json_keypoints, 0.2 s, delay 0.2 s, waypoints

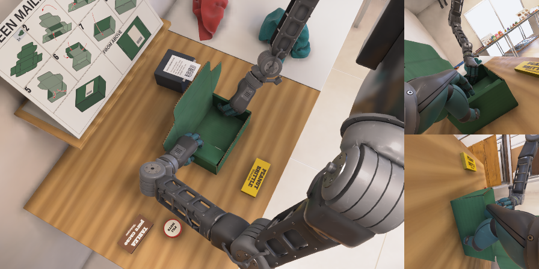R 421 -81 29, 63 13 -77, -21 98 0, 3, tips 20 36 124, 23 55 125, 4 52 123, -12 50 120. L 426 127 67, -5 -38 -92, 6 92 -39, 34, tips 15 -23 124, 21 -71 125, 4 -73 125, -13 -69 122. Base. Camera 161 483 1138, 23 -36 -91, -88 -47 -4
{"right": {"points": [345.3, -96.9, 121.4, 423.1, -92.0, 29.5, 418.3, -69.6, 29.4], "thumb": [20.1, 35.6, 124.2], "index": [23.1, 54.8, 124.7], "middle": [4.3, 52.1, 123.0], "ring": [-12.3, 50.4, 119.7]}, "left": {"points": [431.5, 173.4, 177.5, 427.8, 152.1, 56.5, 424.4, 102.7, 77.2], "thumb": [15.0, -23.1, 124.0], "index": [20.9, -70.7, 124.7], "middle": [4.2, -72.8, 124.8], "ring": [-12.6, -69.5, 121.9]}, "base": [0.0, 0.0, 0.000]}

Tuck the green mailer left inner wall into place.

{"right": {"points": [342.2, -100.2, 115.0, 421.4, -92.6, 24.6, 417.0, -73.0, 24.6], "thumb": [19.8, 67.4, 109.1], "index": [20.0, 38.5, 117.3], "middle": [4.6, 46.3, 119.9], "ring": [-12.0, 49.9, 119.6]}, "left": {"points": [427.5, 134.7, 169.0, 425.9, 140.9, 47.6, 423.3, 102.5, 51.8], "thumb": [15.4, -27.5, 123.3], "index": [20.9, -70.1, 124.7], "middle": [4.2, -72.6, 124.8], "ring": [-12.6, -69.2, 121.9]}, "base": [0.0, -0.4, 0.000]}
